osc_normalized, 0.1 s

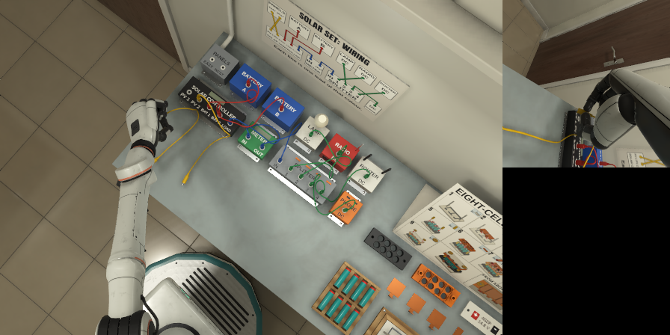R 520 531 109, 60 -1 -80, 22 96 15, 0, tips 25 53 154, 26 77 156, 9 64 89, -14 61 79, -31 59 72. Base. Camera 441 90 1404, 12 11 -99, 72 -70 1

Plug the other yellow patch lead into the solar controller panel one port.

[0.080, -0.002, 0.009, -0.047, -0.074, -0.047, 0.99, 0.000, 0.000, 0.000, 0.000, 0.000, 0.000, 0.000, 0.000, 0.000, 0.000, 0.000, 0.000, 0.000, 0.000, 0.000, 0.000, 0.000, 0.000]
